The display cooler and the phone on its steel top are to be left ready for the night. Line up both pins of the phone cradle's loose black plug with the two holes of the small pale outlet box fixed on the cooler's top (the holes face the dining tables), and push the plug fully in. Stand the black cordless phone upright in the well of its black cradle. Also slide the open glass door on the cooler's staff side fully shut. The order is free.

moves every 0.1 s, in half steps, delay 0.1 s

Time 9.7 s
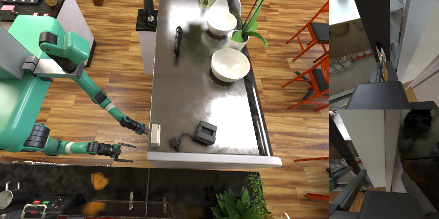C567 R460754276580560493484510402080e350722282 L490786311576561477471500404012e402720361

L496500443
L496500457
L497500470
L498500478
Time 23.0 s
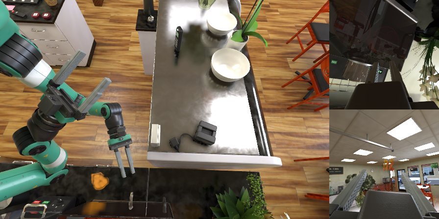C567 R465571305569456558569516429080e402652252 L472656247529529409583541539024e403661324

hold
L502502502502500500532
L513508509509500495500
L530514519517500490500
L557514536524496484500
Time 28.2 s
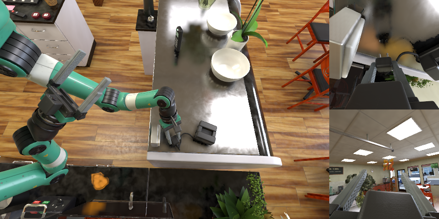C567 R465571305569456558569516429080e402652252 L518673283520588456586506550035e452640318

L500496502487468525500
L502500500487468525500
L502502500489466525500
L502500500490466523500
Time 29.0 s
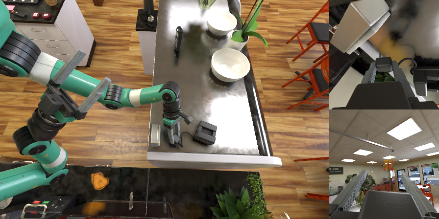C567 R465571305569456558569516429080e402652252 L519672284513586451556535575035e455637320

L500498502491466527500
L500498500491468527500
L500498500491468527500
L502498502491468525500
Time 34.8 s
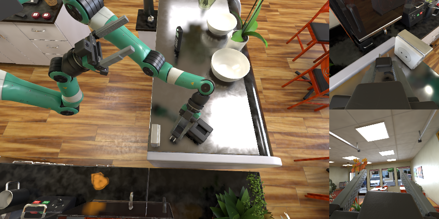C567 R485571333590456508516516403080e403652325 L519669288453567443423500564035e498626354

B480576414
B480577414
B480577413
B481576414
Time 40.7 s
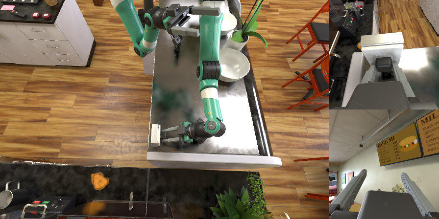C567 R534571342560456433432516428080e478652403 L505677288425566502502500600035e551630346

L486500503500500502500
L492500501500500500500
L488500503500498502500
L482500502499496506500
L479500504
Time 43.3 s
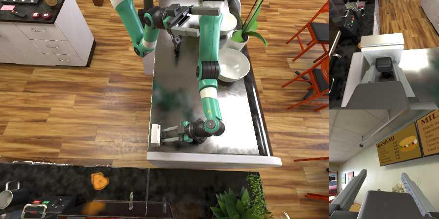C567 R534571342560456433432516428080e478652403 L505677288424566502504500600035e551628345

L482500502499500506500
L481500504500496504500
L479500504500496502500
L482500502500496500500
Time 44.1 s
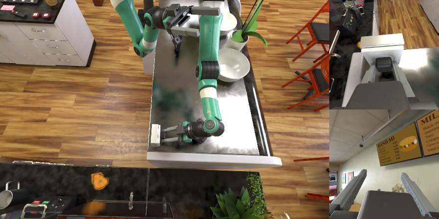C567 R534571342560456433432516428080e478652403 L505677288426567501502500600035e551630347

L488500503498500500500
L494500501498500498500
L488500503498498498500
L482500502500494502500
L482500502500494502500
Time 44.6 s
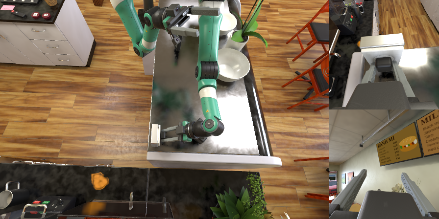C567 R534571342560456433432516428080e478652402 L505677289427568501502501600035e550631348

hold
L482502500500506502500
L482502500500512502500
L482500500500514502500
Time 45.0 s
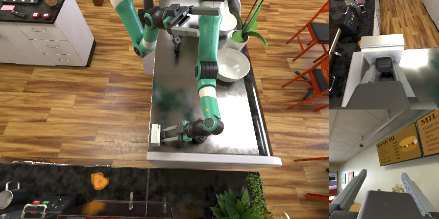C567 R534571342560456433432516428080e478652403 L504677288427568500501500600035e551630347

hold
L482500502500500502500
L481500504500496502500
hold
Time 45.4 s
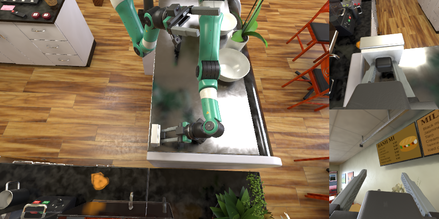C567 R534571342560456433432516428080e478652403 L504677288427568503504500600035e550629346

L482502502499498506500
hold
hold
L482500502
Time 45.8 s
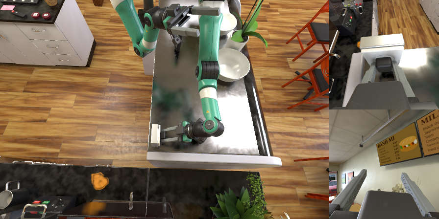C567 R534571342560456433432516428080e478652403 L504677288426567502503500600035e551630347

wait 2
L492500501500500502500
L500500500500500500500
L502500500
L504500500
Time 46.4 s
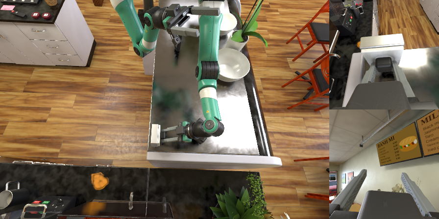C567 R534571342560456433432516428080e478652403 L504677288426568502503500600035e551630347

hold
hold
L496500500
L490498501500500498500
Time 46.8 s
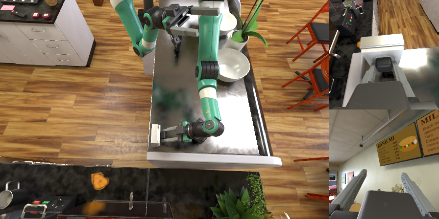C567 R534571342560456433432516428080e478652403 L504677288426567502503500600035e551630347

L486498501500496498500
L484498502500494500500
hold
L484500500
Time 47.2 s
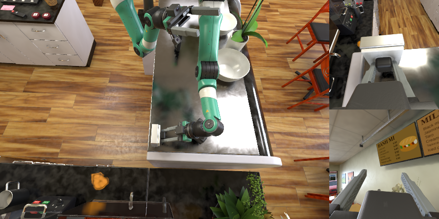C567 R534571342561456434432516428080e478652402 L504677289427568501501500600035e551631347

L484500500500502502500
L484500500500508502500
L482500500
hold
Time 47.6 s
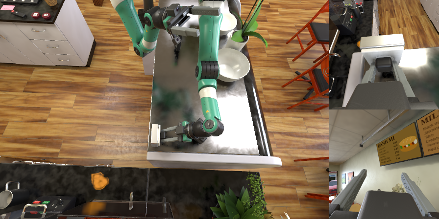C567 R534571342560456433432516428080e478652403 L504677288427568502503500600035e550629346

L482500502498500502500
L482498502498498502500
hold
hold
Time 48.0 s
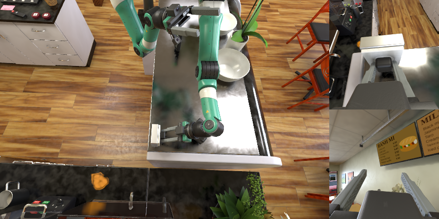C567 R534571342560456433432516428080e478652402 L504677288427568502503501600035e550630347

hold
L482500500500500504500
L482500500499498506500
L482500500499498508500
L482500502499498510500
L482500502499500508500
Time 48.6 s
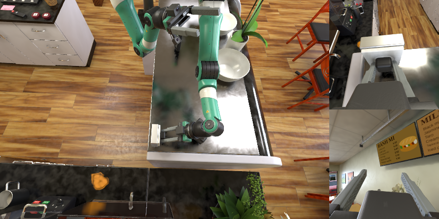C567 R534571342560456433432516428080e478652403 L504677288426567501502501600035e551630347

L482500500499504508500
L482498500499504506500
L482498500500500504500
hold
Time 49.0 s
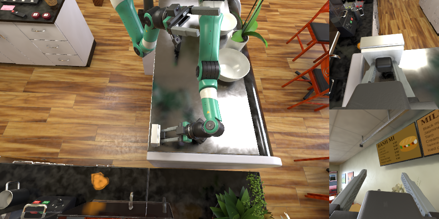C567 R534571342560456433432516428080e478652403 L504677288425566502503500600035e551629346

hold
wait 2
L492500501500500502500
L500500500500500500519
L502500500
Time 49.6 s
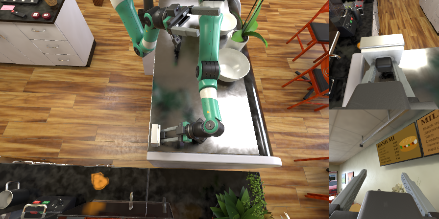C567 R534571342560456433432516428080e478652403 L504677288425566502503501600035e551630346

hold
hold
hold
hold
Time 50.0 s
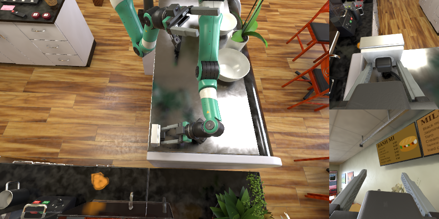C567 R534571342560456433432516428080e478652403 L504677288425566502503501600054e551630346

hold
hold
L512488499
L528476497
L555458492496498500500
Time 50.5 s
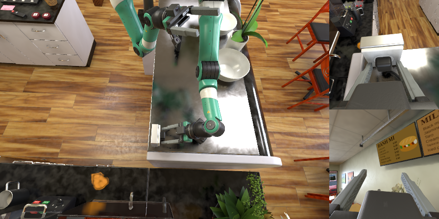C567 R534571342561456433432516428080e478652403 L506676288425566502503501600054e552630346

L578448486490496499500
L597448476478494498500
L608458469468492495500
L614468465461492492500
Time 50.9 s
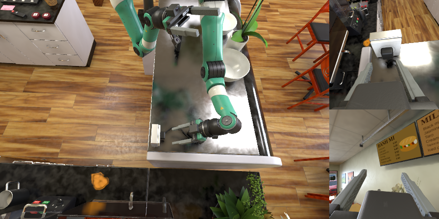C567 R534571342561456434432516428080e478652402 L521667285426567492500511599054e559631348

L618474468459492490500
L620476468459492488500
L620478468459492486500
L620480468462492482500
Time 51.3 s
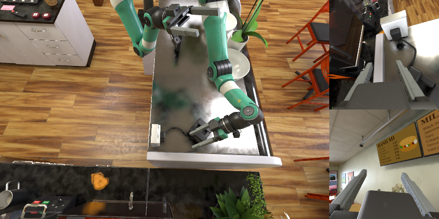C567 R534571342561456434432516428080e478652402 L542663279432568472496535594054e568633352

L622480468462490480500
L624480470464490476500
L619482472464488476500
L601484478472490477500
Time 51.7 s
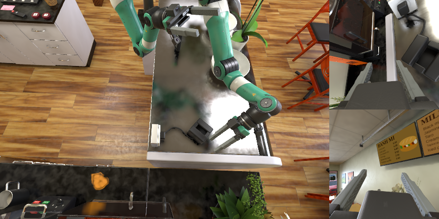C567 R534571342561456434432516428080e478652402 L563659274442567454498555583054e575634355

L576488484480492482500
L545492491
L521496496494498495500
hold
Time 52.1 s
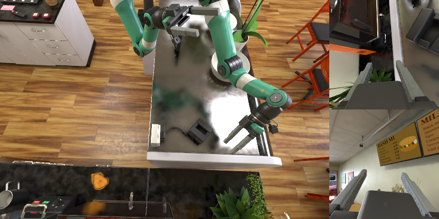C567 R534571342561456433432516428080e478652403 L573658272449567446500563578054e578633356

hold
hold
hold
B502496504
B504490512
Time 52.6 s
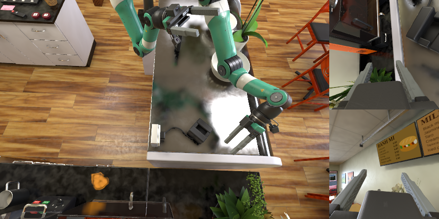C567 R534571342561456434432516428080e478652402 L573658272450567445499563578054e578634357

B508482522
B512476531
B515469539
B518462547
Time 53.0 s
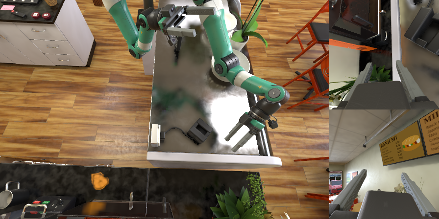C567 R530571342566456439438516423080e469652398 L575658276454567441493563577054e573634360

B522456555
B525451562
B528447568
B530442574
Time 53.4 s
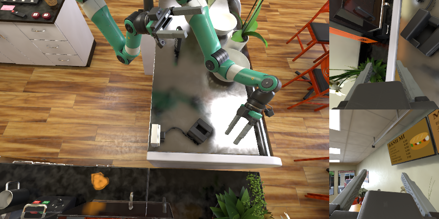C567 R522571342575456450452516414080e453652387 L577658284465567434480563575054e561634367

B532439579
B534436582
B536434585
B537432587
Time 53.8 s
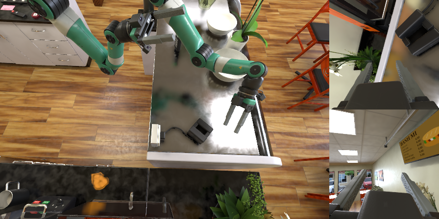C567 R511571339584456469473516405080e434652367 L578658295481567428463563568054e544634373

B537432588
B536433587
B536434586
B535435584
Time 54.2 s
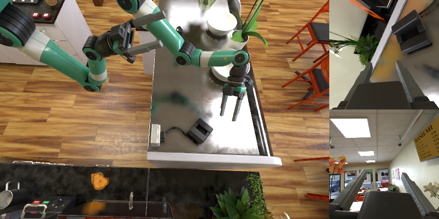C567 R501571334589456490497516401080e419652342 L577658308499567426448563557054e524634374

L500500498 B533437581
B531440576
B529444571
B527448565
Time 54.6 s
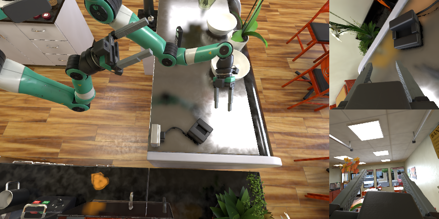C567 R493571327589456510519516403080e411652317 L572658317515567427437563545054e507634371

B524454559
B520459552
B517465544
B513472536
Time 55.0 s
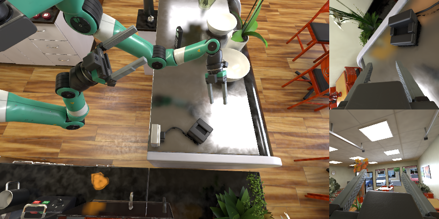C567 R488571321587456524533516407080e409652299 L568658324526567430431563535054e496634367

B510479527
B506486518
B503493508
hold
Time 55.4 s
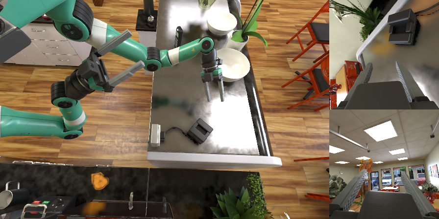C567 R487571319585456529538516409080e409652292 L567658326530567432429563531054e492634365

hold
hold
hold
L496506520507502495522
L490514541513502489500
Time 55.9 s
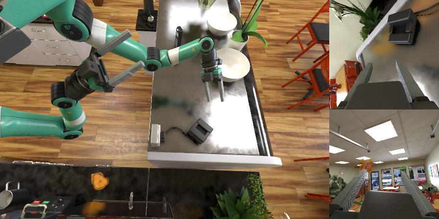C567 R487571319585456528538516409080e409652292 L567658326530567432429563531054e492634365

L482522573522502484500
L476528592528502479500
L475528606533502475500
L473526610535500475500
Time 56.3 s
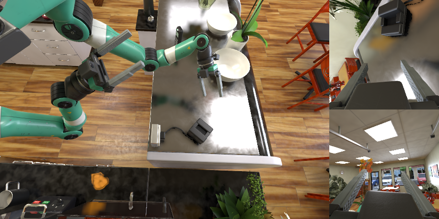C567 R487571319585456529538516409080e409652292 L564661338536572441436565540076e486640369

L471520610537498476500
L468516611537498476500
L464514611537496476500
L462510611536496478500
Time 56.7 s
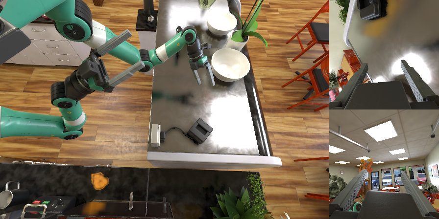C567 R487571319585456529538516409080e409652292 L559665357548576457445564554076e477646373

L459506606536494478500
L457502606538496478500
L451498604538494478500
L449494601538494480500
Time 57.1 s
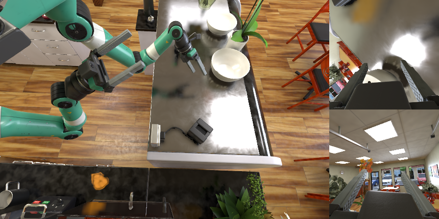C567 R487571319585456529538516409080e409652292 L552666376559576475452558566076e467652375

L446490597538494480500
L446488595538494482500
L444484591540496482500
L443482589540496482500
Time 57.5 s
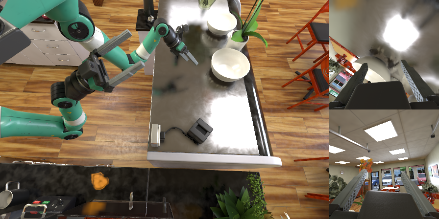C567 R487571319585456529538516409080e409652292 L542664393569572494456548576076e457656374

L443480585542496484500
L443478581542496484500
L444476577542496484500
L446474575542496484500
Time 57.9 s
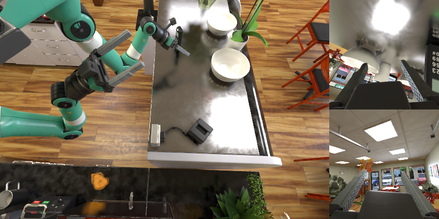C567 R487571319585456529538516409080e409652292 L533660407576564512459532585076e448659372

L448474573542496486500
L450474571540498486500
L454474572540498484500
L457476570538496484500
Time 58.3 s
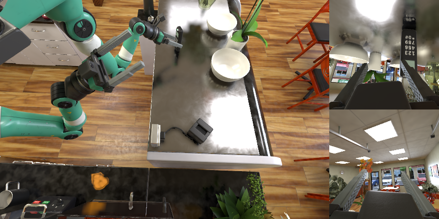C567 R487571319585456529538516409080e409652292 L523656420581552527460514590076e440661369

L466480561534496485500
L473486549525496489500
L485492531515496491500
L492496515
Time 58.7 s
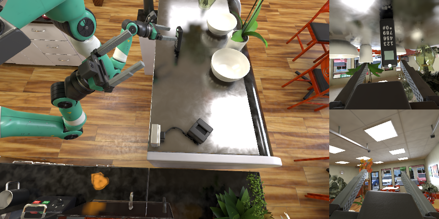C567 R487571319585456529538516409080e409652292 L518652430584539537459501591076e436661366

hold
hold
hold
L519508508500504500500
L538516518500508500500
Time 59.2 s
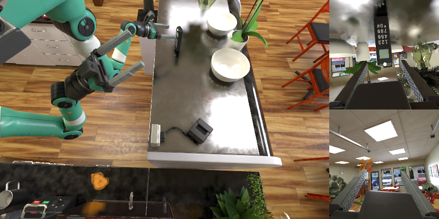C567 R487571319585456528538516409080e409652292 L517652431584538539458500591076e436661366

L555522528500510500500
L561524532500510500500
L557524528
L552522521500504500500
